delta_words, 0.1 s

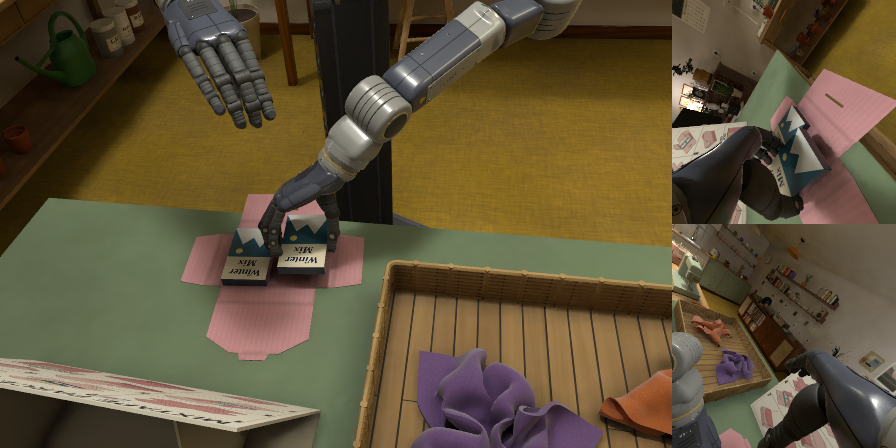R -132 354 562, 21 91 -37, 44 -42 -79, 96, tips 15 -12 123, 21 106 124, 4 106 125, -13 107 122, -28 104 102. L -98 614 591, -4 94 -34, 99 0 -11, 65, tips 15 -8 125, 21 -88 125, 4 -88 125, -12 -83 122, -27 -84 109. Base. Camera 661, -6 70 71, 100 8 0

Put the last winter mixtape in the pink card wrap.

R right 0 L right 1 down 17 close 15t502483499i500511500m500506499r500501500
